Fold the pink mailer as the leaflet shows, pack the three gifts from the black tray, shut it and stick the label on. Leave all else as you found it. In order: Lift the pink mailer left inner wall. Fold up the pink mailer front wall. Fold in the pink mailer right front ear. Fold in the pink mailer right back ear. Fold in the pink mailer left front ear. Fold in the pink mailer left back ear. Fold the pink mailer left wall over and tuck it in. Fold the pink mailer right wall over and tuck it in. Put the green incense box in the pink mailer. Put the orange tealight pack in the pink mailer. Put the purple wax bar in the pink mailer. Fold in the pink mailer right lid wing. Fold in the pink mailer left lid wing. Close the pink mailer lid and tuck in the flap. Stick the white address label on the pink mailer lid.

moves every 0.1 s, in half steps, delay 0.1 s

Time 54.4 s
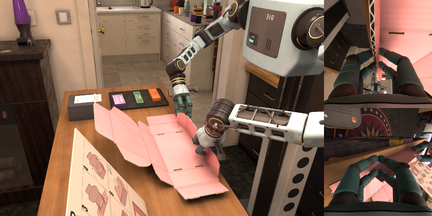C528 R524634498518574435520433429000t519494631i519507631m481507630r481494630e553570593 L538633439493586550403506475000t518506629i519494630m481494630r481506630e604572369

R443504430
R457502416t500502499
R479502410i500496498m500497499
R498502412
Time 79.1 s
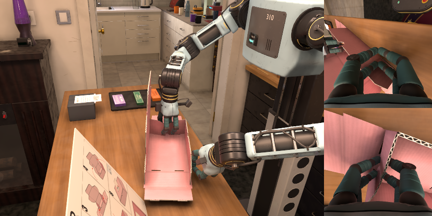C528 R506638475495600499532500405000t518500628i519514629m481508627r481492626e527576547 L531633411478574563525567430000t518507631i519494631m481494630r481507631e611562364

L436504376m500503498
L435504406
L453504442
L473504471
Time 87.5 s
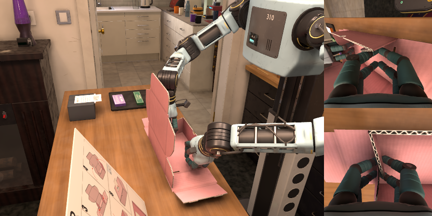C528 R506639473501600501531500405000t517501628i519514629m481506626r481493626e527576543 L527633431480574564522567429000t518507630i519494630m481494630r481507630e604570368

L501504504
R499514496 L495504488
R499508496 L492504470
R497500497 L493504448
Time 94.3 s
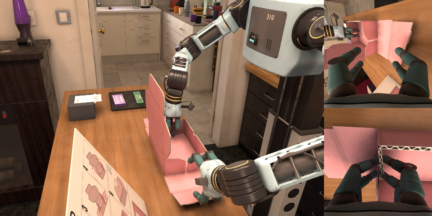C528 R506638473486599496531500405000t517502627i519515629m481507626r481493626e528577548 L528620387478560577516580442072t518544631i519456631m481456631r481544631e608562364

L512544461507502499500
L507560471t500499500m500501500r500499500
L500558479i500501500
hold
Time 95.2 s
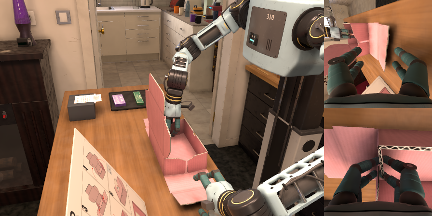C528 R506639473486599496531500405000t517502627i519515629m481507626r481493626e528577548 L531628382479558579515582444070t518543631i519457631m481457631r481543631e604568367

hold
L495506494
L494506492
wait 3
L493514495503500500500
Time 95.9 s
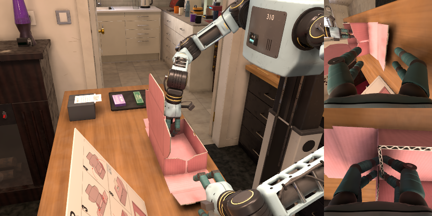C528 R506639473486599496531500405000t517502627i519515629m481507626r481493626e528577548 L531629382479558579515582444070t518543631i519457631m481457631r481543631e604568367

L492522499506500500500
L491526502
L491524508
L489518518
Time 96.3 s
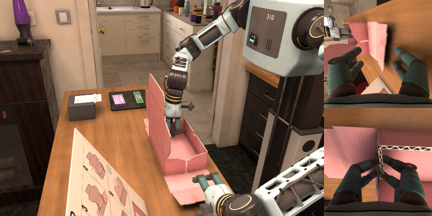C528 R506639473486599496531500405000t517502627i519515629m481507626r481493626e528577548 L530631383479556580515583446070t518543631i519457631m481457631r481543631e602570369

L488512526
L486508533
L484506537
L484504540501500502500r500502500
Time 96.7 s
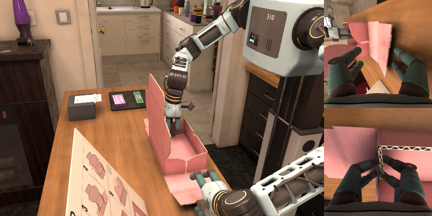C528 R506639473486599496531500405000t517502627i519515629m481507626r481493626e528577548 L528632388479556580515583446069t518542631i519457631m481457631r481542631e603570369

L483502541t500502500e516492491
Re499498514 L484500540
L484494540r500502500
L486474536r500501500
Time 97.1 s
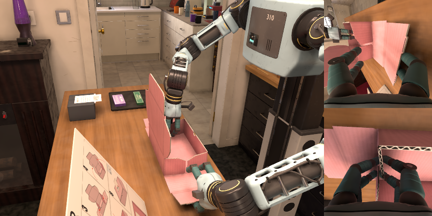C528 R506639473486599496531500405000t517502627i519515629m481507626r481493626e528577548 L526631396478556580515583446071t518543631i519457631m481457631r481543631e604570368

L488448532t500499500r500499500
L486428533t500499500r500499500
L484416543
L480418557r500498500
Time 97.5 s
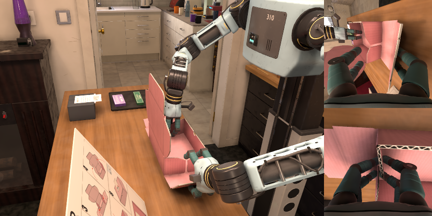C528 R506638473486599496531500405000t517502627i519515629m481507626r481493626e528577548 L525623401478556580515583446071t518544631i519457631m481457631r481544631e606567367

L478422569t500498500
L474434580
L472446590
L470466591t500498500r500497500
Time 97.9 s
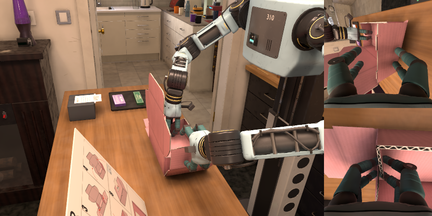C528 R506639473486599496531500405000t517502627i519515629m481507626r481493626e528577548 L521609414478556580515583446070t518543631i519457631m481457631r481544631e606563365

L473484586e477510507
L478500566r500498501
L483506548
hold
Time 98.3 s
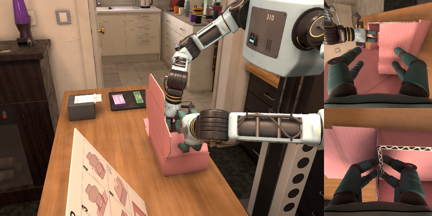C528 R506639473486599496531500405000t517502627i519515629m481507626r481493626e528577548 L518607427478556580515583446069t518542631i519457631m481457631r481543631e603566366

L492506512t500501500
Lr500498500
hold
hold
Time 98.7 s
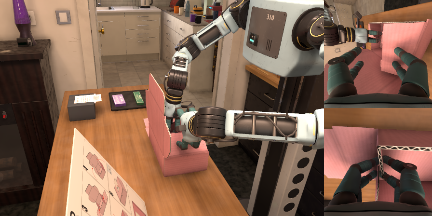C528 R506639473486599496531500405000t517502627i519515629m481507626r481493626e528577548 L517607428478556580515583446070t518543631i519457631m481457631r481542631e602566366

hold
R496510498502500499500 L512492461499500498500t500495500i500505500m500505500r500495500
R496508498 L524480424
R496508498502500499500 L540480390t500495500i500505500m500505500r500495500
R497508497 L545492374t500495500i500505500m500505500r500495500
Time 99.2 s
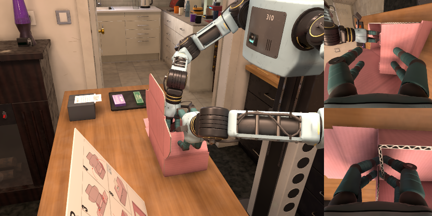C528 R506639473487599496531500405000t517502627i519515629m481507626r481493626e527577548 L520605422478557579515582445062t518539631i519460631m481460631r481539631e606562364

L549512369i500505500m500505500
L549530369t500490499i500515498m500515498r500485498
L548548375t500481496i500529493m500529493r500471493
L544564386t500482496i500528492m500528492r500473492
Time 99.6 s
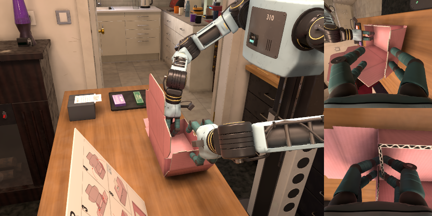C528 R506638473487599496531500405000t517502627i519515629m481507626r481493626e527576548 L527605405478556580515583446049t519533631i519467631m481467631r481532631e612557362

L536580409499500498500t500508502i500490502m500490502r500511502e508500501
L525588437t500515503
L513568466r500521504
L504542483
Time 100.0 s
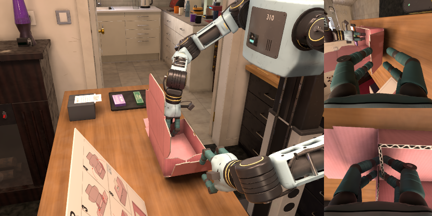C528 R506638473487599496531500405000t517502627i519515629m481507626r481493626e527576548 L534617389478556580515583446043t519531631i519472631m481472631r481528631e612559363

Li500496500m500496500
hold
hold
R497504497500500500500
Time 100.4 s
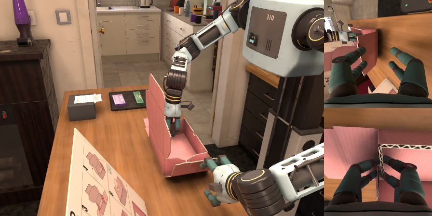C528 R506638473487599496531500405000t517502627i519515629m481507626r481493626e527576548 L535620388478557579515582445052t518534631i519466631m481466631r481534631e612560363

hold
hold
L497504497
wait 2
R497506497 L497520503
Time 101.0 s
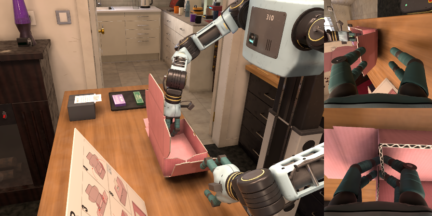C528 R506638473487599496531500405000t517502627i519515629m481507626r481493626e527576548 L535620388478557579515582445052t519534631i519466631m481466631r481534631e612559363

R497510497501500502500 L496544511
L495548512
L495536507
hold
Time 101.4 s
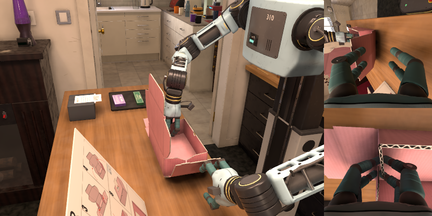C528 R506638473487599496531500405000t517502627i519515629m481507626r481493626e527576548 L535626390479557580515582445052t518534631i519466631m481466631r481534631e611563364

hold
hold
hold
L486504530
L478500566
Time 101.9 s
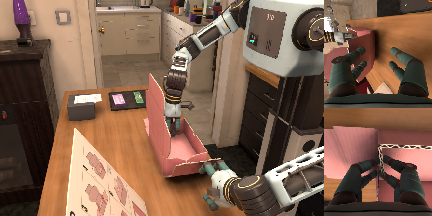C528 R506638473487599496531500405000t517502627i519515629m481507626r481493626e527576548 L535626390478557579515582445052t518534631i519466631m481466631r481534631e611563364

L470488594
L468476604
L468476604497500500500
L469484603493500498500
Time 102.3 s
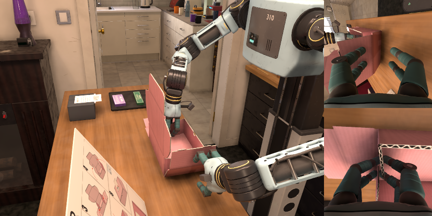C528 R506638473487599496531500405000t517502627i519515629m481507626r481493626e527576548 L531624403479557579516582445052t518534631i519466631m481466631r481534631e611564365

L471498593489500496500
L475510579482500494500e479504503
L483520560462502490500
L487530543439502484500
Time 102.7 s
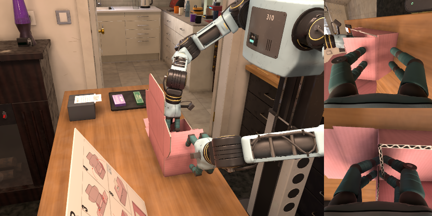C528 R506638473487599496531500405000t517502627i519515629m481507626r481493626e527576548 L527623419480562576517578440051t518534631i519466631m481466631r481534631e608565365

L489538530422502480500
L487540522417500479500
L488530510435498485500
Lr500499500
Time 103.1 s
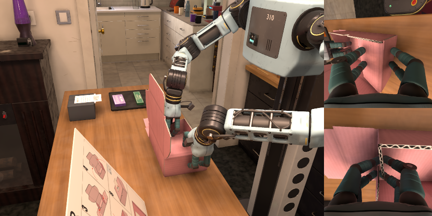C528 R506638473487599496531500405000t517502627i519515629m481507626r481493626e527576548 L526629425490589545523546414053t519534631i519465631m481465631r481535631e597567368

hold
R499510496
hold
Li500501500m500501500
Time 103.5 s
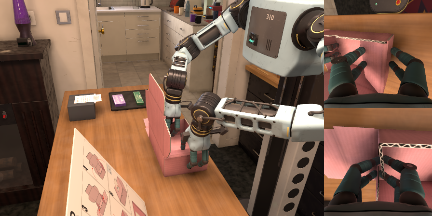C528 R506638473487599496531500405000t517502627i519515629m481507626r481493626e527576548 L525630425491594534525535410053t519535631i519465631m481465631r481535631e595567368

hold
L496508493t500495500r500495500
L498508491i500500499m500500501
L498510488497500500500i500507499m500507499r500493499
L498512491493500498500t500496500i500512499m500511499r500493499
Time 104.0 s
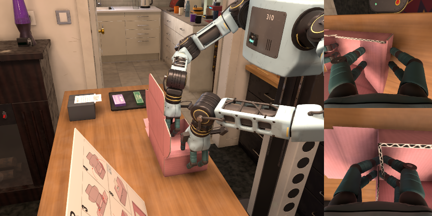C528 R506638473487599496531500405000t517502627i519515629m481507626r481493626e527576548 L525630425491594534525535410051t519532631i519464631m481464631r481532631e595567368

L498514491490500498500t500496499i500513499m500513498r500493499
L498514491489500496500i500510499
L499514490489500496500t500497499i500505499m500506499
L499514490489500496500m500503500
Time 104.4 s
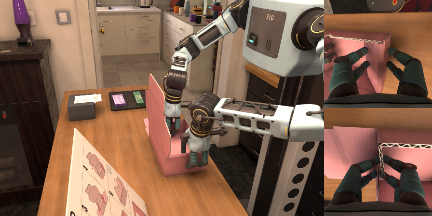C528 R506638473487599496531500405000t517502627i519515629m481507626r481493626e527576548 L525631424492595529525530408039t519528630i519473631m481473630r481527630e594568369

L499514490489500496500t500499500i500503499r500497499
L499514490487500498500t500495500i500507499m500507499r500493499
L499514490487500498500i500507499
L499514490486500496500t500495500i500508499m500508499r500493500
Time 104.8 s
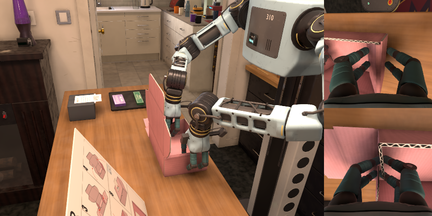C528 R506638473487599496531500405000t517502627i519515629m481507626r481493626e527576548 L526633423494597523525524406032t519524630i519476630m481476630r481522629e593568370

L499512490488500495500t500495499i500509498m500509498r500493499
L499510490t500494499i500510498m500510498r500492498
L499508493495500497500t500493499i500511498m500510498r500491498
Lt500493498i500511497m500511497r500491497
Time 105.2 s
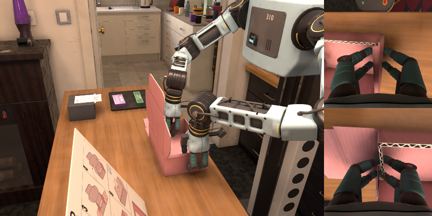C528 R506638473487599496531500405000t517502627i519515629m481507626r481493626e527576548 L526634422495598517526517405020t519518629i519482629m481482629r481516629e591569370

Lt500493499i500511497m500511497r500490497
L497504497500500500500t500493498i500510496m500510496r500488496
Lt500493498i500509497m500509497r500487496
Lt500493497i500510496m500510496r500486494
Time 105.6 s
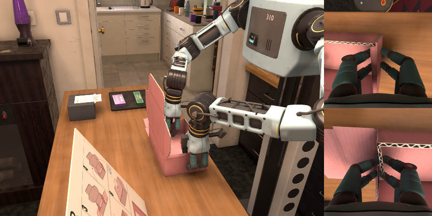C528 R506638473487599496531500405000t517502627i519515629m481507626r481493626e527576548 L526634421496599516526516405006t519512629i519490628m481490628r481512628e591569371

R497504497500500500500 Lt500492497i500512495m500511495r500485494
Li500513494m500513494r500484493
Lt500491497i500514494m500514494r500483492
R497504497 L499504498t500490496i500515493m500515493r500482491
Li500516492m500516492r500481490
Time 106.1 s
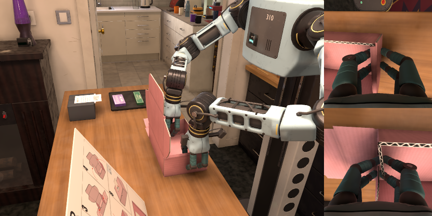C528 R506638473487599496531500405000t517502627i519515629m481507626r481493626e527576548 L526634421496599515526516405004t519511629i519491628m481491628r481511628e591569370

Lt500489495i500517491m500517491r500480490
R497508497 L499506498496500498500t500488494i500518490m500518490r500479488
R499510498501500502500 L500510497489502496500i500519489m500519489r500478488
L499512498486502496500t500487494i500520489m500520489r500477487
L499514498486500496500t500487494i500521488m500521488r500476487
R497510497501500502500 L499514498489500496500t500486493i500522487m500522487r500475485
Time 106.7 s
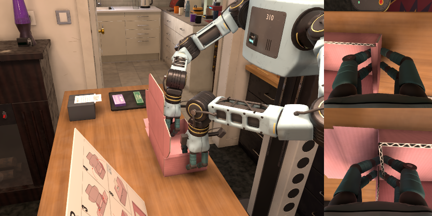C528 R506638474487599496531500405000t517502627i519515629m481507626r481493626e527576548 L526635421497599510526511404003t519511628i519491628m481491628r481510628e589569372

L499516498492500497500
Lt500484492i500524486m500523486r500473484
Li500524485m500524485r500472482
L500516497499500498500t500483491i500525484m500525485r500471481
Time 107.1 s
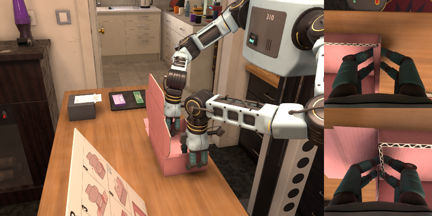C528 R506638473487599496531500405000t517502627i519515629m481507626r481493626e527576548 L526635421498600506526506404003t519511628i519491628m481491628r481510628e588570372

Lt500482491i500526484m500526484r500470481
Lt500482490i500527483m500527483r500469480
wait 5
R497506497t500505497i500491497m500494497r500507497
R497502497t500501500i500499500m500499500r500501500
R499500498t500498500i500502500m500502500r500498500 Lr500469479
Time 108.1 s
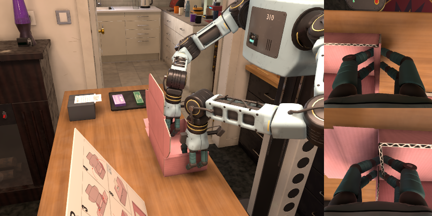C528 R506638473487599496531500405000t517501627i519516629m481507627r481492627e527576548 L526635421498600505526505404002t518510628i519492627m481491627r481510628e588570373

R497496500t500496500i500504500m500504500r500496500
R497494500t500496500i500504500m500504500r500496500
R496486498
R496462498i500499500m500499500r500502500
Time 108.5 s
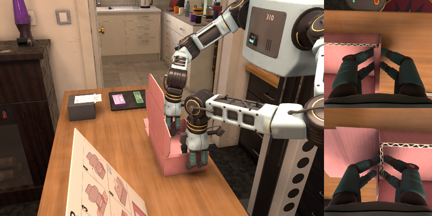C528 R506637474486599496531501405007t517497627i519520629m481512627r481488627e527576548 L526635421498600505526505404002t518510628i519492627m481491627r481510628e588570373

R496432498i500495500m500497500r500504500
R497408497i500493500
R497402497
R497428497
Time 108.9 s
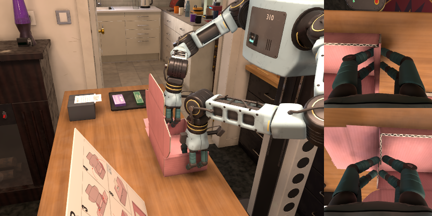C528 R506624474486599496531500405002t517497627i519515629m481509627r481491627e525572549 L526635421498600505526505404002t518510628i519492627m481491627r481510628e588570373

R496460495t501491501i500500501m500503501r500497501
Rt501489503i500503501m500506503r500494503
Rt501489503m500507503r500493503
Ri500503501m500506503r500494503
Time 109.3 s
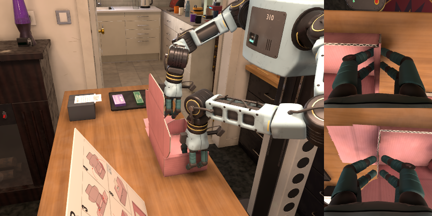C528 R506619474486599496531501405013t518486630i519516630m481513629r481487629e524571549 L526635421498600505526505404002t518510628i519492627m481491627r481510628e588570373

Rt500496501r500496502
R498500473489500493500t500503501i500497501m500498502r500502502
R500496429469500485500m500497501r500503501 Lr500468478
R503490390450498475500t500505500i500496500m500496500r500505500
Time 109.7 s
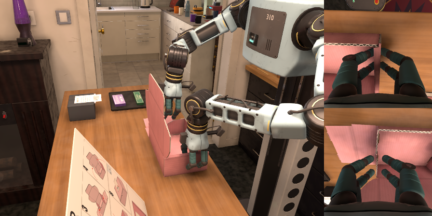C528 R507618471489599491531495405013t518486631i519515631m481515631r481486631e524571548 L526635421498600505526505404002t518510628i519492627m481491627r481510628e588570373

R504488366438498471500t500505500i500495500m500494500r500506500
R504486354433500468500t500505500i500495500r500505500
R503486353430500468500t500505500i500495500m500495500r500505500
R503490350433500468500t500505500i500495500m500495500r500505500
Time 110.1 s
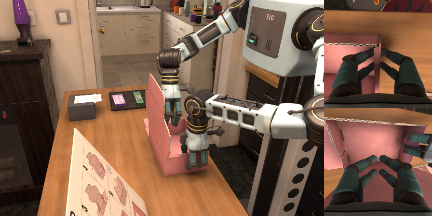C528 R508616451504593463529463412003t518491631i519510631m481510631r481491631e526574543 L526635421498600505526505404002t518510628i519492628m481491627r481510628e588570373

R505494351436500471500i500495500m500495500r500504500
R506508353445502476500t500504499i500495498m500494498r500506498
R507528360457502484500t500512493i500482490m500481490r500519490
R506542387472502492500t500508497i500489495m500489495r500511495
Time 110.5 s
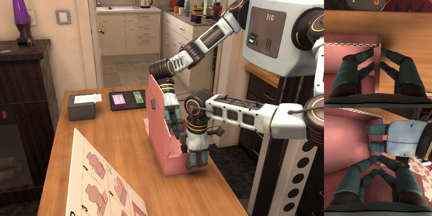C528 R510614427518574435520433429000t518495631i519507631m481506632r481494632e530579532 L526635421498600505526505404002t518510628i519492628m481491627r481510628e588570373

R503548426485502497500t500504499i500495498m500494498r500506498
R500546466t500503499m500495498r500505498
R495544491t500503498i500496498m500495497
R494538500m500495497r500505497
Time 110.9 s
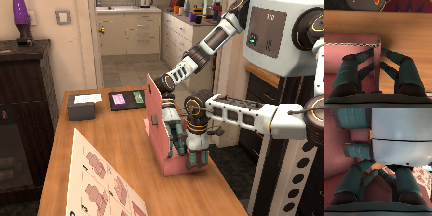C528 R511621416520567428518426436000t518496631i519508631m481507632r481496631e535580521 L526635421498600505526505404002t518510628i519492628m481491627r481510628e588570373

R494538502t500506497i500488494m500487494r500510495
R494536500t500513492i500472484m500471483r500521486
Rt501519487i500460471m500459470r500530476
R495528497i500459469m500458468
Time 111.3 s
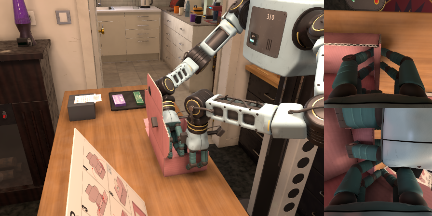C528 R511623417519567428518425436000t518503626i519511632m481510633r481503626e535581521 L526635421498600505526505404002t518510628i519492628m481491628r481510628e587570373

Ri500458469r500527479
hold
hold
Lt500487494i500520489m500520490r500474484
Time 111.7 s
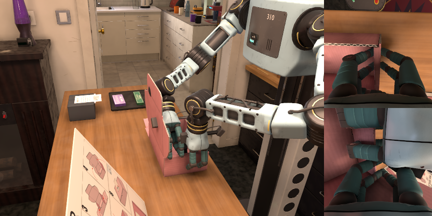C528 R511623417519567428518425436000t518504626i519511632m481511633r481504626e536581521 L526635421498600505526505404002t518510628i519492628m481491628r481510628e587570373

Lt500492497i500512495m500512495r500482490
Rt500516490 Lt500496499i500508497m500507497r500486493
Lt500498500i500505499m500504499r500490495
Lt500500501i500503500m500502500r500492497
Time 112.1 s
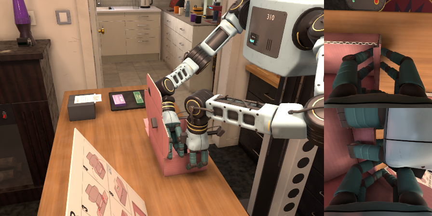C528 R511623417519567428518425436000t518504626i519511632m481511633r481504626e536581521 L526635421498600505527505404004t518511628i519490628m481490628r481510628e588570373

Lt500501501i500501500m500501500r500495498
Li500500499m500500501r500497499
Lt500501500i500500499m500499500r500498500
Li500499500m500499500r500499500
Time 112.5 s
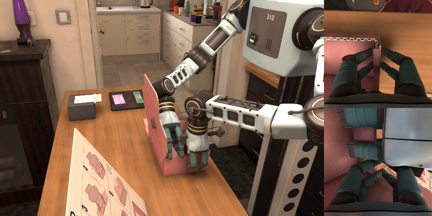C528 R511623417519567428518425436000t518504626i519511632m481511633r481504626e536581521 L527636421498600505527505404008t518512629i519489629m481488630r481511628e588570373

Lt500501500
Lr500500501
Li500501500m500501500r500499501
R496510493t500511493i500463475m500462474r500521484 Li500500501r500499501
R497490490t500489502i500487492m500487491r500497499 Lt500502501i500497501m500497501r500502501
